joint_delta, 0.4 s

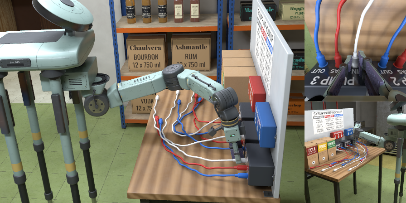R joints -8 105 90 74 -94 -89 -62, 800 -306 68, 21 -2 -98, 7 100 0, 17. Torso joints 608. Base. Camera 581 -1541 889, -6 90 -42, 100 5 -5

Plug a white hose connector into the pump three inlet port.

R503498498492497498505513 B500500500
